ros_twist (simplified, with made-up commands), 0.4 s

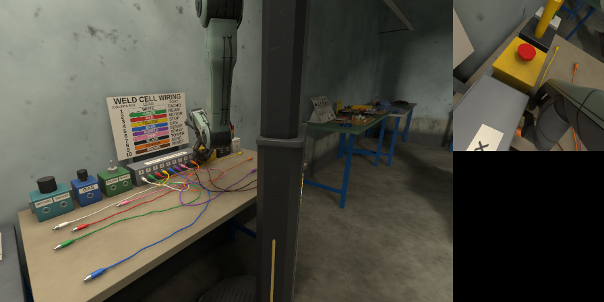R 386 -341 42, 29 36 -89, -43 -78 -46, 1, tips 22 46 127, 23 79 129, 8 54 76, -13 52 68. Base. Camera -198 664 458, 36 -88 -30, -93 -37 -3

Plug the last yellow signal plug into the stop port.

twist: {linear: {x: -0.098, y: -0.162, z: 0.079}, angular: {x: -0.21, y: 0.06, z: -0.45}}
gripper: {position: 0.019}
thumb: {thumb_x: 0.000, thumb_y: -0.027, thumb_z: 0.001}
index: {index_x: 0.000, index_y: 0.006, index_z: 0.001}
middle: {middle_x: 0.000, middle_y: -0.004, middle_z: 0.029}
ring: {ring_x: 0.000, ring_y: -0.006, ring_z: 0.023}
cmd_vel: {linear: {x: 0.000, y: 0.000}, angular: {z: 0.000}}
